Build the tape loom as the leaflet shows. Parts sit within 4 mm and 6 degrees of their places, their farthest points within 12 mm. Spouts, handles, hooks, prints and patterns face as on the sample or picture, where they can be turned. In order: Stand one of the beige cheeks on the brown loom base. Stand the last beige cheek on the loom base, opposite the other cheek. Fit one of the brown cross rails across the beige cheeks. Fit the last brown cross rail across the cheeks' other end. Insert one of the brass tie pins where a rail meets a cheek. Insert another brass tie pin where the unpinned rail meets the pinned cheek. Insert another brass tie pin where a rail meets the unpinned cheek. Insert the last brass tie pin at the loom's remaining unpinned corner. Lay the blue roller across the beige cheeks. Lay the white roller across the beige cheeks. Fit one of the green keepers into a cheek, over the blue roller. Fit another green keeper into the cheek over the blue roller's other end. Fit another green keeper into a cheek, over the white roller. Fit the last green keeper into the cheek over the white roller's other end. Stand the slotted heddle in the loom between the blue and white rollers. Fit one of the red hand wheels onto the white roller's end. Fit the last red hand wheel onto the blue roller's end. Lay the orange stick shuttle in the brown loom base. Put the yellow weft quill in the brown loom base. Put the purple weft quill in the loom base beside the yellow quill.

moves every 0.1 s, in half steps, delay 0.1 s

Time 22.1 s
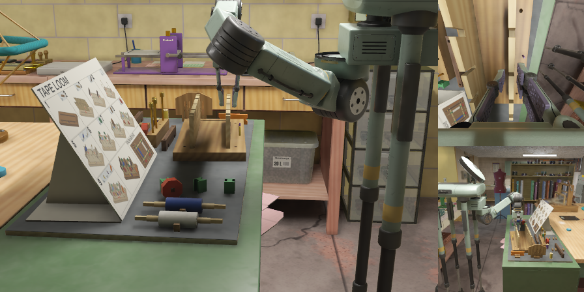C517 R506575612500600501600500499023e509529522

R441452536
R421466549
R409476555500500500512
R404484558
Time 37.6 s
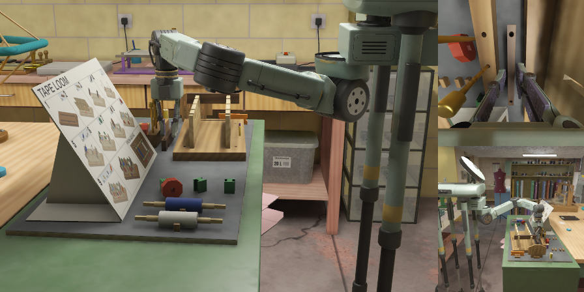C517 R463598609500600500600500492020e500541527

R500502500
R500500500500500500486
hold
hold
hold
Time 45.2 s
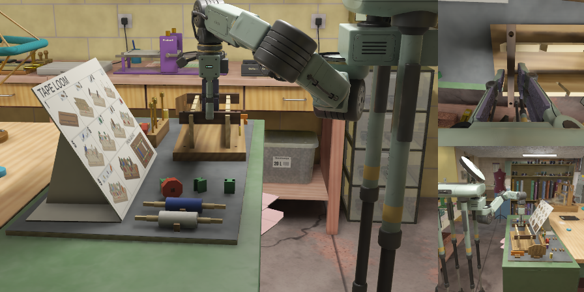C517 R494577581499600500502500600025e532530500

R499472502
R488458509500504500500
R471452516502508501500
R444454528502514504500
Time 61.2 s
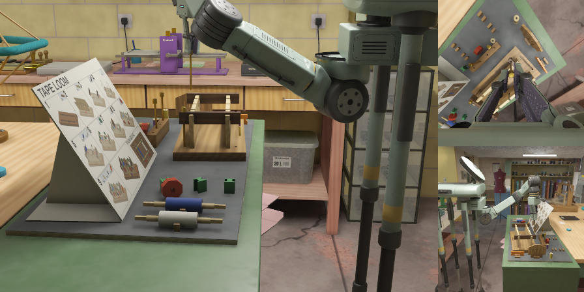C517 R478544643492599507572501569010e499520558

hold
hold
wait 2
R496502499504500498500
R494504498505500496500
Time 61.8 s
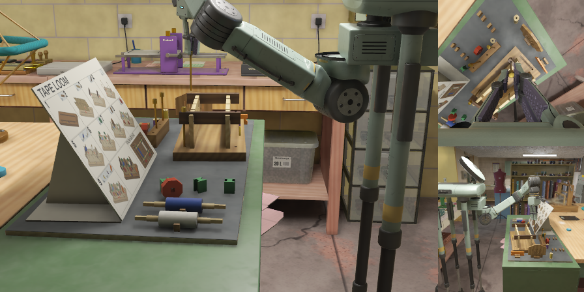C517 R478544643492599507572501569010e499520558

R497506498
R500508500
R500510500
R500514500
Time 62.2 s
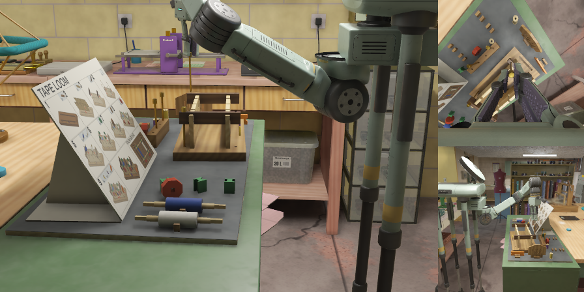C517 R477546642494599509572498569010e498522556

R500518500
R500522500
R500530500
R500538500
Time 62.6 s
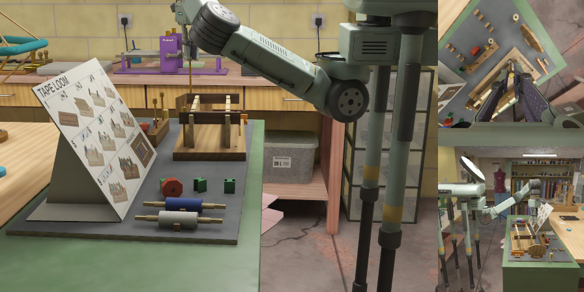C517 R478549642493599509572498569010e497523555

R500540500
R500540500
R500540500
R500540500
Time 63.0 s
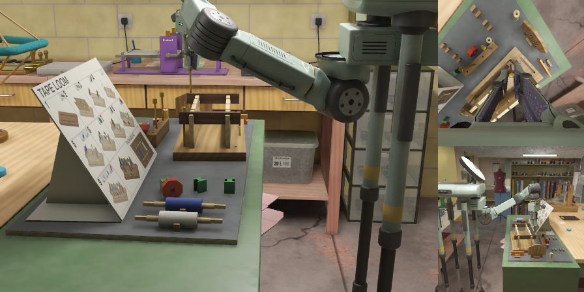C517 R478557642493599509572499569010e496527553

R500540500
R500540500
R500540500
R500540500
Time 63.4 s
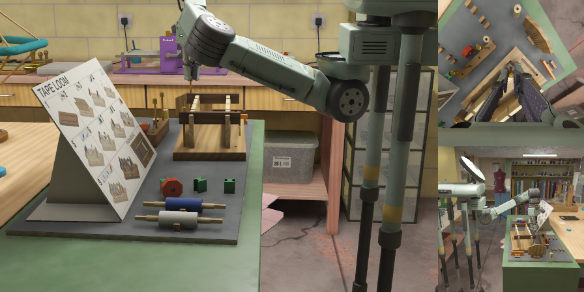C517 R478565642493599509572498569010e495530551

R500536500
R500530500
R500522500
R500514500
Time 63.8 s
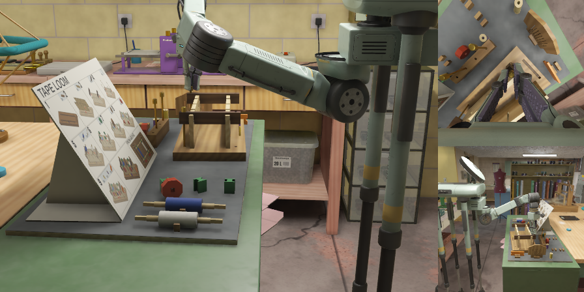C517 R478572642493599509572498569010e494533550

hold
hold
R500502500
R500500500500500500515
hold
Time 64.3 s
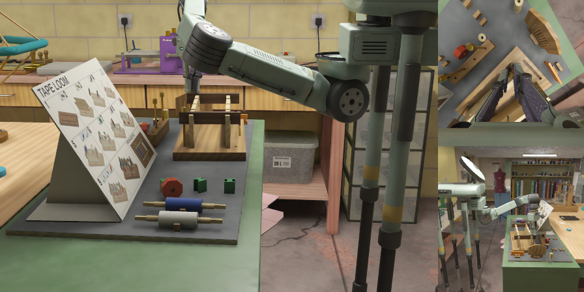C517 R478573642493599509572499569010e494534550

hold
hold
hold
hold
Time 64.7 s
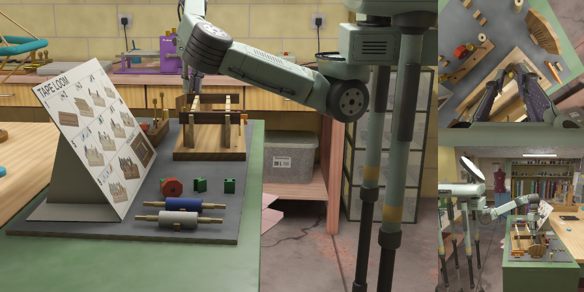C517 R478573642493599509572499569025e494534550

R500496500
R500486500
R498470499
R488454499500502500500
R474442495500504500500
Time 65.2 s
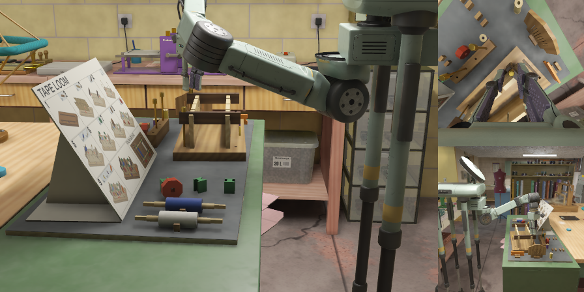C517 R477570642493599509572499569025e494532550

R443454490500506500500
R418476486497508500500
R415502487497506500500
R428522489499506502510
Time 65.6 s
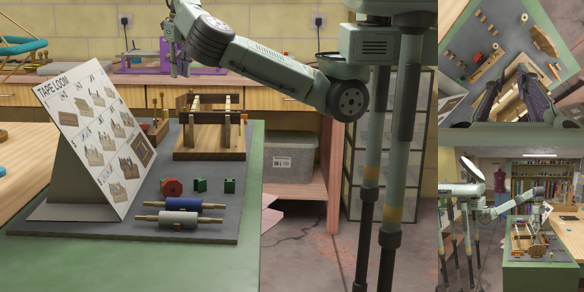C517 R467561640494599509575499566025e494530553

R456534492
R478536496
R493528500e494520495
R500516500
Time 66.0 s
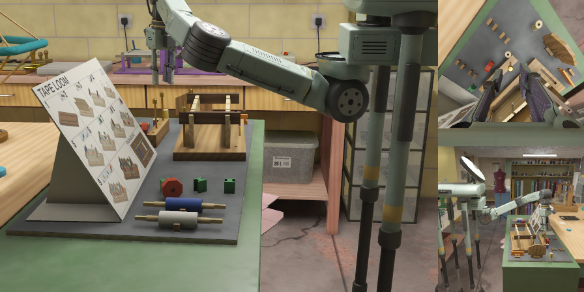C517 R456566639494599509577499564035e493534554

hold
R500502500
hold
hold
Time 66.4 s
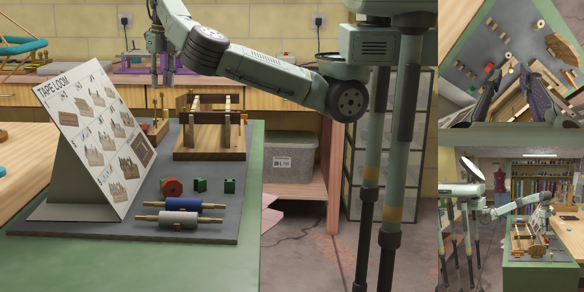C517 R456569639493599509577499564035e492536554

R500508500498500499500
R500516500
R500524500498500499500
R500528500
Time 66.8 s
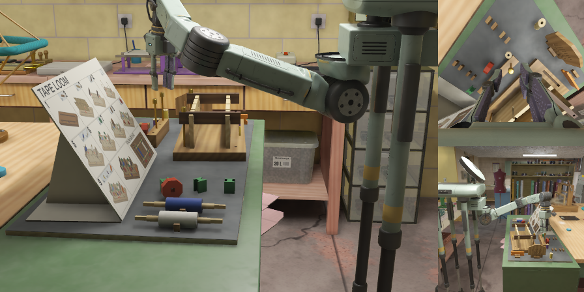C517 R456570639494600508577500564035e492536554

R500522500
R500514500
R501506498
hold
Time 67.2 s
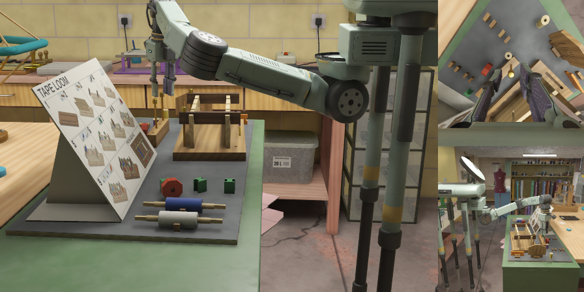C517 R456575639494600507577500564035e491538553

R500500500
R500500500500500500471
hold
R500500500
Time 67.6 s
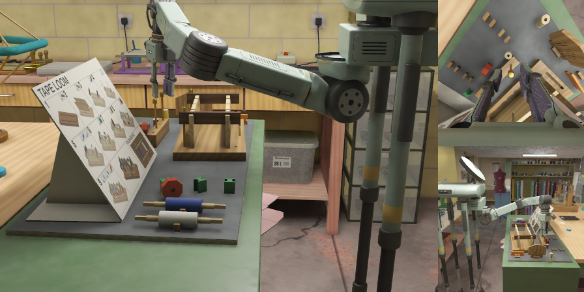C517 R456575639494600507577500564034e491538553

hold
hold
hold
hold
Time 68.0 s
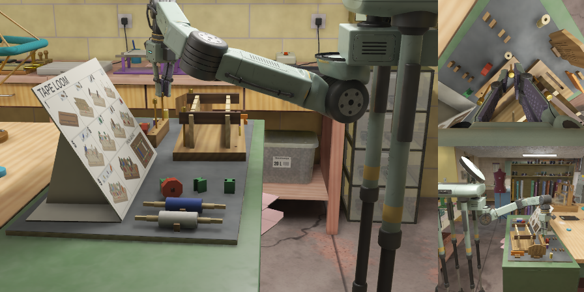C517 R456575639494600507577500564011e491538553

hold
hold
hold
R500498500
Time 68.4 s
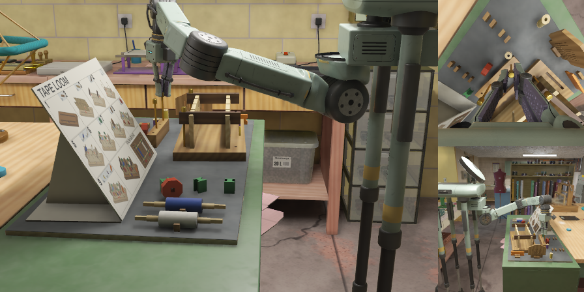C517 R456575639494600507577500564010e491538553

R500486500
R499474502
R499460502
R500450503
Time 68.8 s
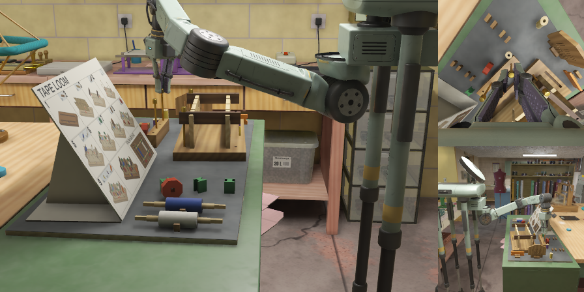C517 R456572639494600507577500564010e492537554

R502436501
R506428502501502498500
R522418501500506500500
R539414504500508500500
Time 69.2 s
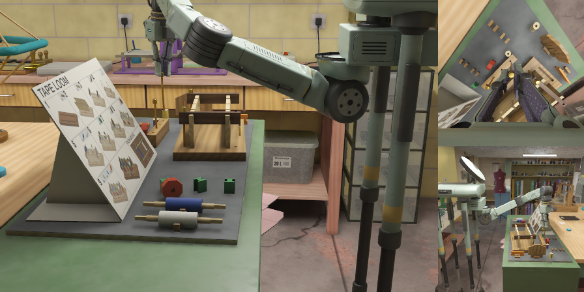C517 R457558639495600508577499563010e493531557

R564416505502508501500
R581430505500510500500
R594446505500510500500
R600460507501510498500
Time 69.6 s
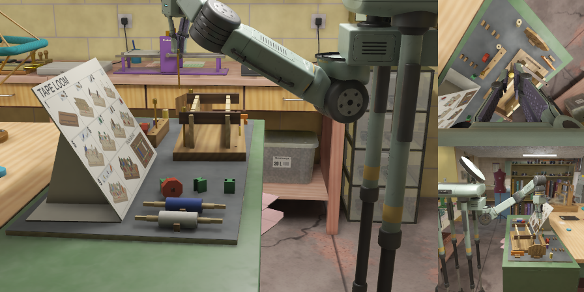C517 R471541640494599509581500558010e498522558

R604468505501508498500
R609476504500508497500e511484496
R608486506500510497500
R602496506500510497500
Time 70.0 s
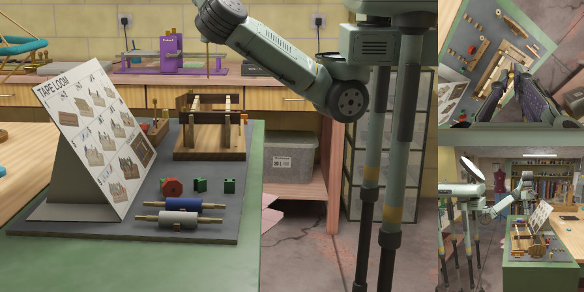C517 R494535641495599509585499553010e501517556

R586514504501506498500
R568530503501504498500
R538538503
R514536501
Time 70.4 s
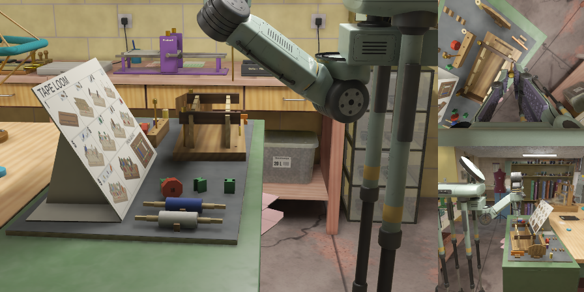C517 R510539642495599510587499549010e503515555

R503526500
R500514500
R500506500
hold
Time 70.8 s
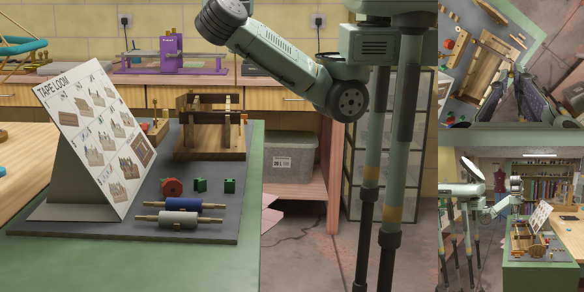C517 R511543642496599510587498549010e501517554

hold
R500500500
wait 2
R500504500498502503500
R500510500
R502512501498500503500
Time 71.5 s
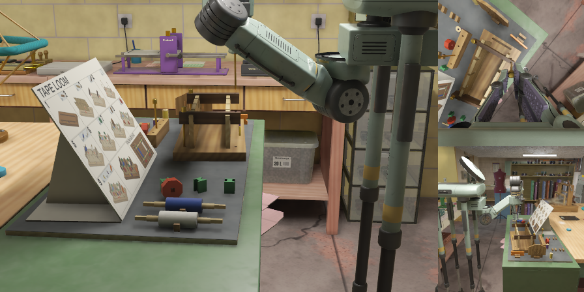C517 R511544642495599509588500548010e501517554

R500512500
R500514500
R500516500
R500518500
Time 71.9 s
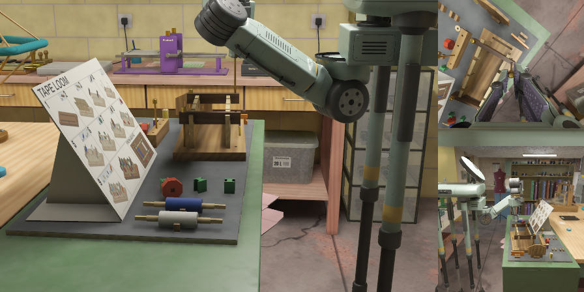C517 R511547642494599508588501548010e501518554

R500522500
R500530500
R500536500
R500540500
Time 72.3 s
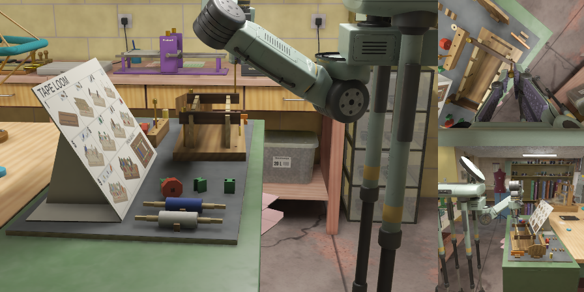C517 R512552642494599508588501548010e500520553

R500540500
R500540500
R500538500
R500538500e487522498
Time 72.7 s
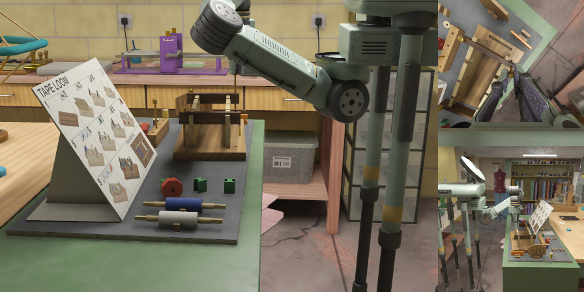C517 R512560642494599508588501548010e499522551

R500538500e488522499
R500538500
R500538500
R500536500
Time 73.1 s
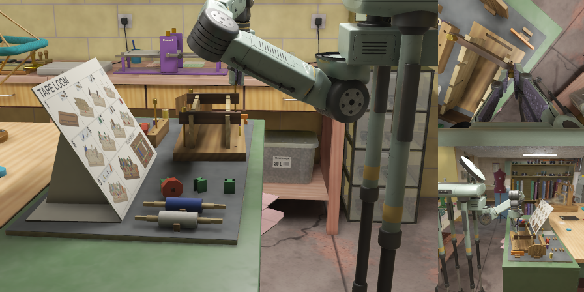C517 R512568642494599508588501548010e497526551

R500530500
R500520500
R500512500
R500506500
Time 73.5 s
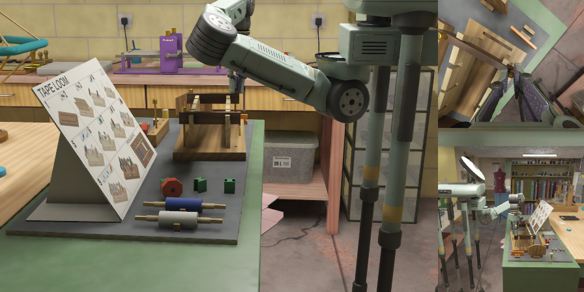C517 R512573642494599509588501548010e496529550

hold
hold
R500502500
R500500500500500500515
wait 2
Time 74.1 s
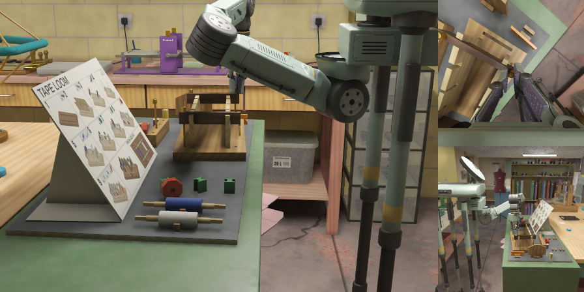C517 R512573642494599509588501548011e496529550

hold
R500498500
R500488500
R498474499
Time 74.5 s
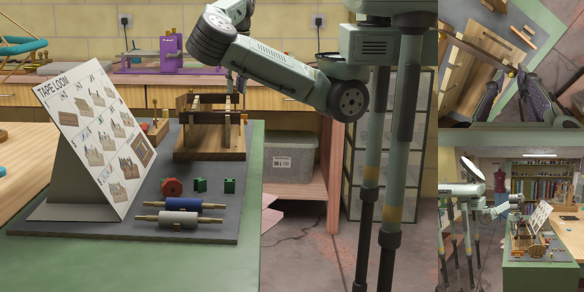C517 R512573642494599509588501548025e496529550

R491460496
R480454490
R451458479500502500500
R427466468500504500500
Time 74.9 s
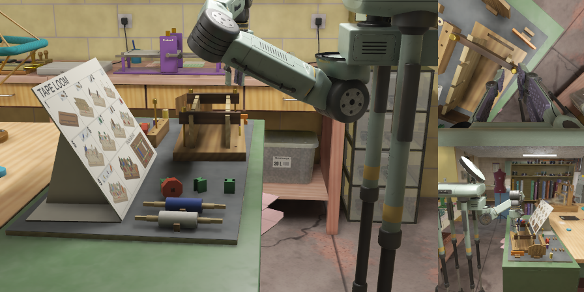C517 R510566641494599509588501548025e497526549

R411480459501504498500
R406490455500504497510
R403496456
R405498457500502500500
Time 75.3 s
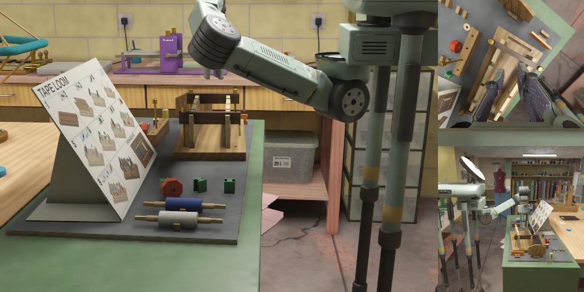C517 R492561633496599509589499546025e497530542

R403498456500504500500
R405500457500504500500
R407504458500504500500
R411510462e506498489
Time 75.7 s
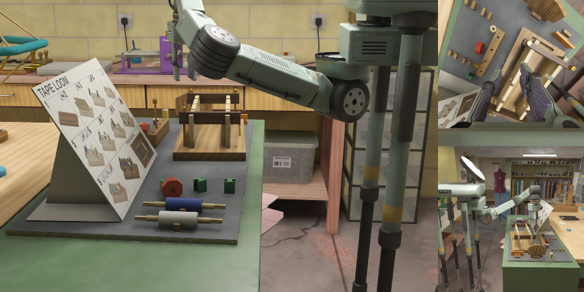C517 R472560623497599510590498544035e497535538

R425518467e507494490
R439524472499502502500
R463528483
R483530492
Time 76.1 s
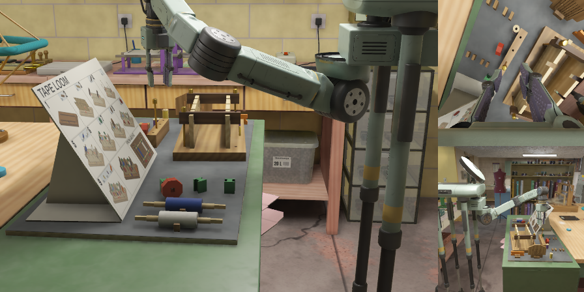C517 R456564616498599510591498542035e498536536

R494522498
R499512502
R502506501
hold
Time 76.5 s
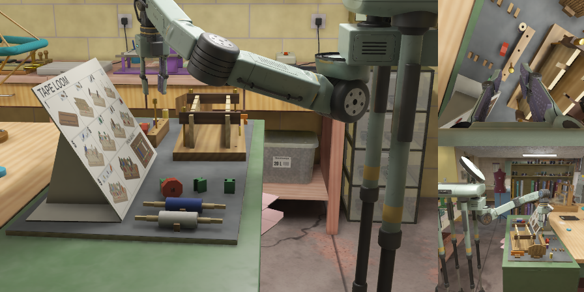C517 R453568615498600510591498542035e497538535

R500500500
hold
hold
R500508500
R500518500
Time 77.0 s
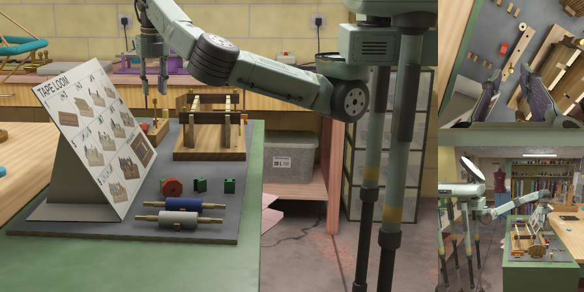C517 R453569615497600510591498542035e497538535

R500524500
R500526500
R500522500
R500516500
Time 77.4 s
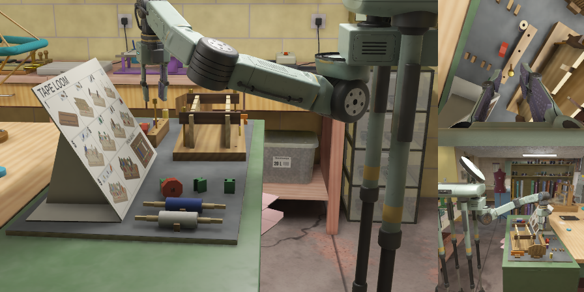C517 R453574615498600509591498542035e497540534

hold
R501502498
R501500498500498500471
hold
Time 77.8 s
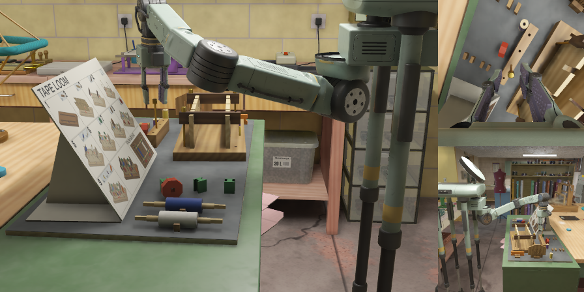C517 R453575615497600509591498542035e497541534

hold
hold
hold
hold
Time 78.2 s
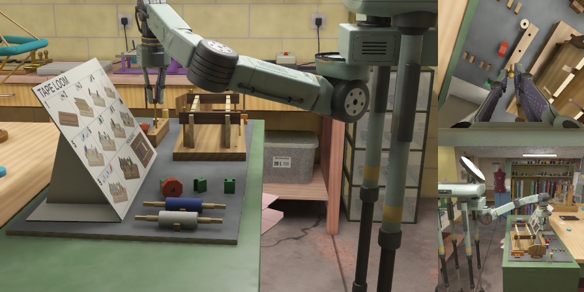C517 R454575615497600509591498542011e497541534

hold
hold
R500498500
R499488502
